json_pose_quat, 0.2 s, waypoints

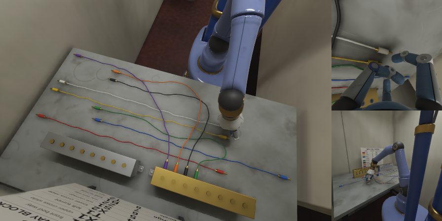R 466 138 32, 2 38 -92, 0 93 38, 29, tips 0 28 101, 18 10 132, -17 10 132. Base. Camera 706 -96 676, -34 -9 -94, -30 95 2
{"arm": {"position": [0.466, 0.138, 0.032], "rotation": [0.009, 0.000, 0.981, 0.194], "gripper": 0.029, "thumb": [0.000, 0.028, 0.101], "index": [0.018, 0.010, 0.132], "middle": [-0.017, 0.010, 0.132]}, "base": [0.000, 0.000, 0.000]}

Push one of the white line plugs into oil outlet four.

{"arm": {"position": [0.463, 0.130, 0.026], "index": [0.018, 0.011, 0.132], "middle": [-0.018, 0.010, 0.133]}}
